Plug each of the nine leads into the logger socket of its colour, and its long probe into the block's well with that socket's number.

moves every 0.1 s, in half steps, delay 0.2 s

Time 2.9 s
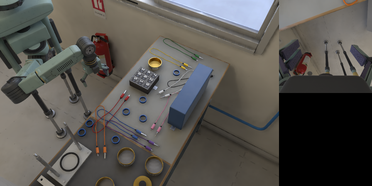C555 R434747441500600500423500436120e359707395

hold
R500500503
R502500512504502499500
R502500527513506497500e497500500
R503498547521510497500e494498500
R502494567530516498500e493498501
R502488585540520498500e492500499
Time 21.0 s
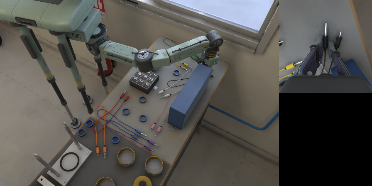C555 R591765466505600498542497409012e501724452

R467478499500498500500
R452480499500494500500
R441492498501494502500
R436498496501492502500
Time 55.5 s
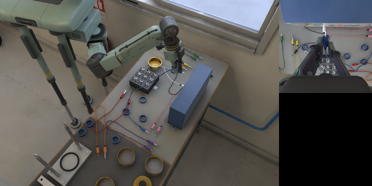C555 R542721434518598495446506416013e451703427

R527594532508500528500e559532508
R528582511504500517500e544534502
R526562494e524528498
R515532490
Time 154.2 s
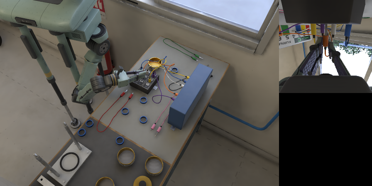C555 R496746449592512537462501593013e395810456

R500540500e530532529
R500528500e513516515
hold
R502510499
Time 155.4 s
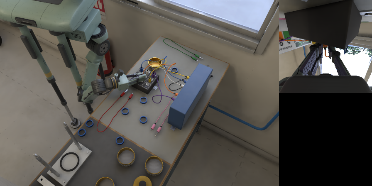C555 R496752449592512537462501593013e401817463

hold
hold
R499498498
R488484495
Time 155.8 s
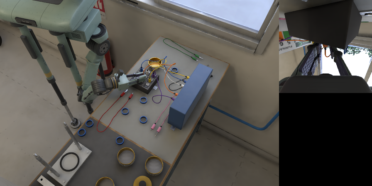C555 R496752449592512537462501593021e401817463

R474468488498500501500
R480450483491498508500
R496436480482498518500
R506426479475498524500
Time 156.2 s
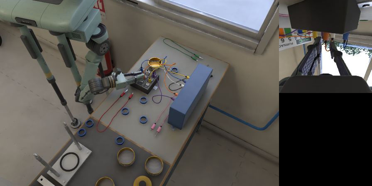C555 R493747447592514537462502593021e398814460

R509428477474498525500e474354399
R513438463474496525500e491358416
R517452449475494524500e508374433
R521474438475494524500e521394448
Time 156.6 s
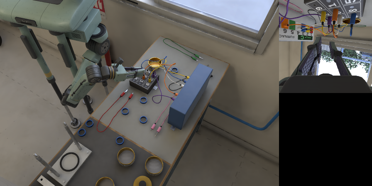C555 R494730440585540534458513590021e390779433

R523492431474494525500e524410461
R523504428474492525500
R523510428477492525500
R525512424475492526500
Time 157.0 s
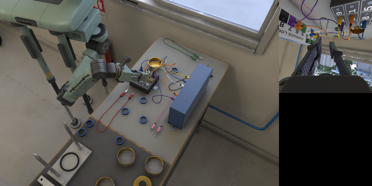C555 R498727428576558530451520585021e394762425

R523512425475492526500
R523512425476490528500
R523512428479490528500e543418489
R523512425479490528500e537408497
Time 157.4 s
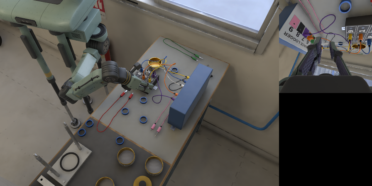C555 R503729412560577523441524577021e404746419

R522512424476488528500e539406503
R522514424478488529500e552414506
R521516427479488528500e566434504
R520530433481488530500e569458504
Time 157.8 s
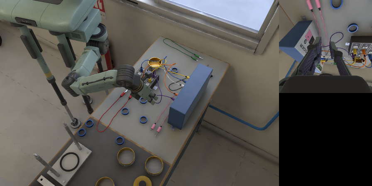C555 R509731396540590515429521567021e414728418

R514550446481486530500e559480502
R509566464482486531500e541480505
R501576483483486530500e524484503
R498578494488490523500e507504499
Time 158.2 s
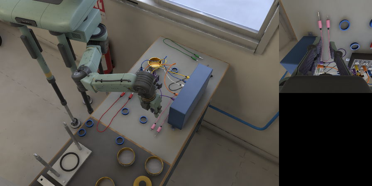C555 R512738383518598505419512557021e428717419

R499570498493494514500
R499546498
hold
hold
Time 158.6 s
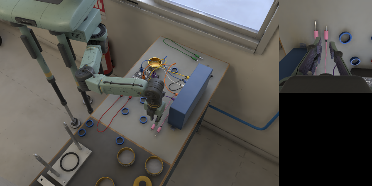C555 R512754382503600499414503551021e431717418

hold
R500526503500498500500
R498548504
R498554501500498500500
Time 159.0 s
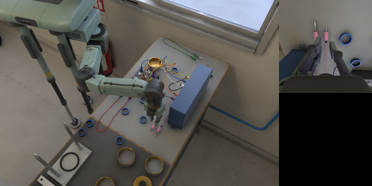C555 R512754382503600498414504551021e431718418

R500540497e492516497
R500526497
R500512500
hold
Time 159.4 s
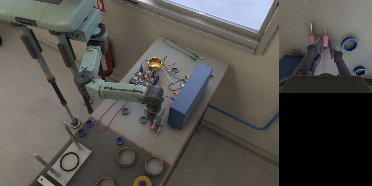C555 R512765382503600498413504550021e429724417

hold
R500504500500500500480
hold
hold
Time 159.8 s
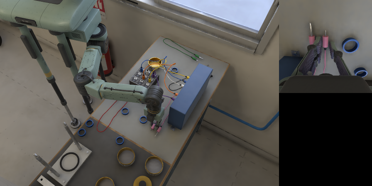C555 R512765382503600498413504550021e428724417

hold
hold
hold
hold
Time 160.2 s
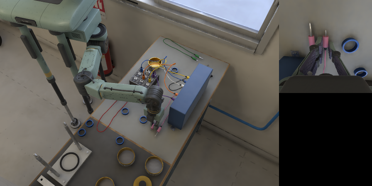C555 R512765382503600498413504549013e428724417

hold
hold
hold
R498476501500498500500
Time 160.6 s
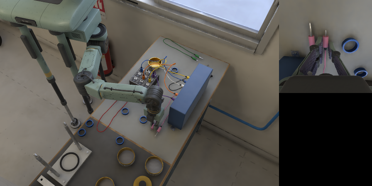C555 R512765382503600498413504550012e428724417

R497452503500492500500
R495450504498480501500
R497464503500468503500
R498474501500464503500e507484505
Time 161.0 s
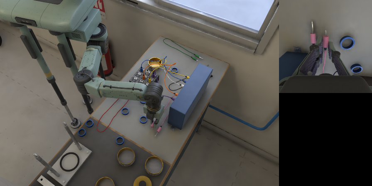C555 R511758382503600498410504543012e429721417

R498474501500464500500e504484505
R497472503500464500500
R497472503500462503500
R498472501500462503500
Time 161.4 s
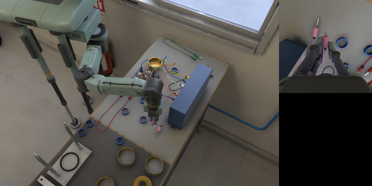C555 R511752383503600499401503517012e430718418

R497474503498464501500
R497472503500464500500
R496472501500462500500e504484505
R497474503501462502500
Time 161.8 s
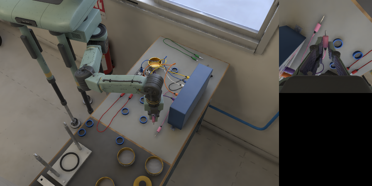C555 R510747383502600498400502492012e431717419

R495476504500464503500
R499482508498464501500e501486504
R504490517500462500500e494476508
R508496522501462502500e498482507
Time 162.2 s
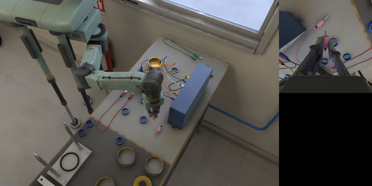C555 R509741384501600499407501465012e432714420

R511500522501464502500e504494502
R515500524500464500500
R515500524500464500500
R517500523501462502500
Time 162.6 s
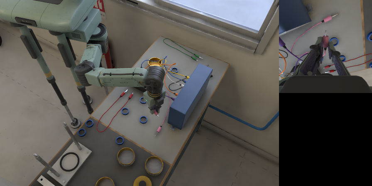C555 R511741389501600500420500440012e432711421

R518502524501464502500
R523504533500468500500
R528508536500476500500e514500501
R535522523500486500500
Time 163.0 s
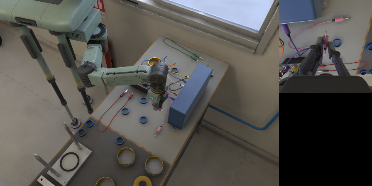C555 R516741395500600500442500419012e435713420

R536532506
R523526499
R507508499
hold
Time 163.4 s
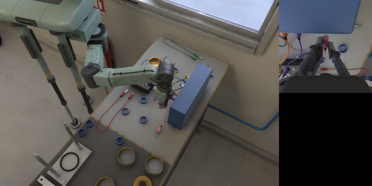C555 R522746398500600500447500415012e439714420

hold
R503500495501500502500
R508498491501498502500
R512498490
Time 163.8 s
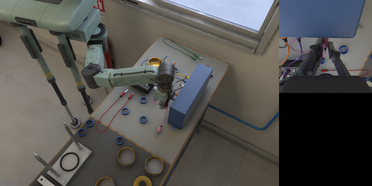C555 R523746398500600500447500415012e440714420

R513500491
R515500490499500498500
R518500487497500497500
R520500486496500495500
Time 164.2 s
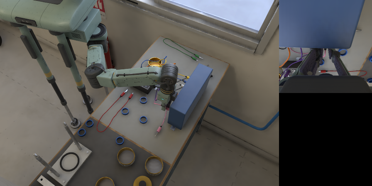C555 R525746396499600501448500415012e444715420

R521500485
R518500487
R513500491
R506500495497502497500
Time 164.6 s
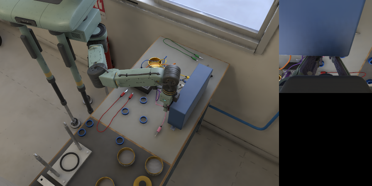C555 R527746395499600501448500414012e447715421

R497498500499500498500
R497498500500500500500
hold
hold
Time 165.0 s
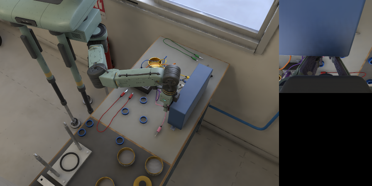C555 R527746395500600500448500414012e446715421

R498498501500500500510
R497498500500500500509
hold
R500502500
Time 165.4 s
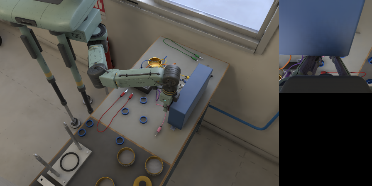C555 R527746395499600501448500415016e446715421

R501488502e502484506
R500462500
R493454498499508498500
R480468496497522500500
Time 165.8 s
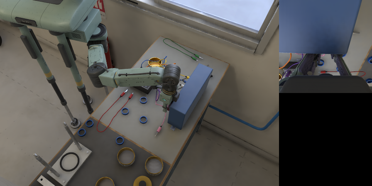C555 R527744394499600501448500415021e446714421

R472484492497530500500
R472488492497534500500
R474490491497536500500
R477490488496536498500
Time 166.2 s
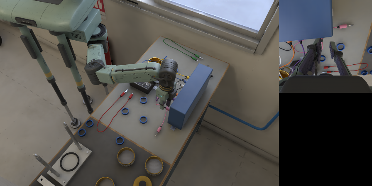C555 R522737393500600499434499425021e444710422

R477492485496536498500e476488502
R480494483497536497500e480486504
R483496480497536497500
R483500477499538498500
